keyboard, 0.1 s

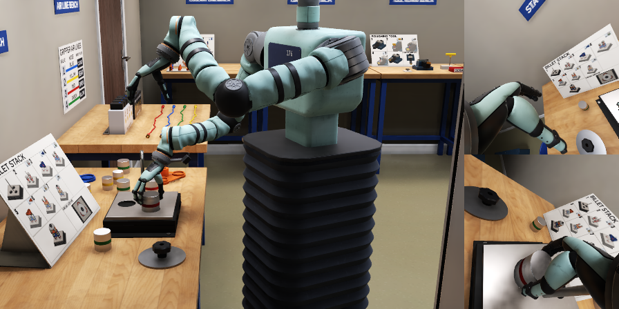R -254 617 1595, 0 100 0, -77 0 -63, 60, tips 12 3 105, 18 75 106, 3 76 105. L -222 270 1439, 0 100 0, 91 0 41, 81, tips 13 10 103, 18 -89 104, 3 -90 105. Base. Camera 707, 0 28 96, 100 0 0

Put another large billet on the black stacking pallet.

R> z6
